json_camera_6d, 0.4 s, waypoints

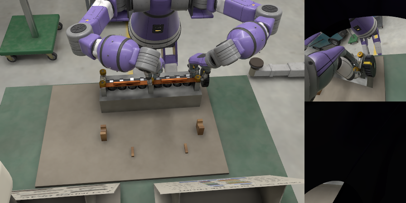R -3 -85 1186, 0 64 77, 24 -74 62, 21, tips 15 29 124, 24 66 126, 7 65 125, -10 40 66. L 182 -101 1202, -2 65 76, 65 59 -48, 17, tips 18 -31 125, 24 -61 124, 6 -64 125, -10 -40 60. Base. Camera 1001, 1 -65 -76
{"right": {"position": [-0.003, -0.085, 1.186], "rotation": [-0.970, -0.189, 0.156, 0.245, -0.742, 0.625], "gripper": 0.021, "thumb": [0.015, 0.029, 0.124], "index": [0.024, 0.066, 0.126], "middle": [0.007, 0.065, 0.125], "ring": [-0.010, 0.040, 0.066]}, "left": {"position": [0.182, -0.101, 1.202], "rotation": [0.761, -0.482, 0.435, 0.649, 0.588, -0.483], "gripper": 0.017, "thumb": [0.018, -0.031, 0.125], "index": [0.024, -0.061, 0.124], "middle": [0.006, -0.064, 0.125], "ring": [-0.010, -0.040, 0.060]}, "base": [0.000, 0.000, 0.000]}

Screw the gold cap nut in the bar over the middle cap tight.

{"right": {"position": [-0.007, -0.085, 1.186], "rotation": [-0.461, -0.675, 0.576, 0.887, -0.343, 0.309], "gripper": 0.004, "thumb": [0.016, 0.039, 0.121], "index": [0.023, 0.061, 0.123], "middle": [0.006, 0.061, 0.123], "ring": [-0.010, 0.040, 0.063]}, "left": {"position": [0.178, -0.100, 1.202], "rotation": [0.998, -0.039, 0.045, 0.058, 0.759, -0.648], "gripper": 0.018, "thumb": [0.018, -0.029, 0.125], "index": [0.024, -0.062, 0.125], "middle": [0.006, -0.065, 0.125], "ring": [-0.010, -0.040, 0.062]}, "base": [0.000, 0.000, 0.000]}
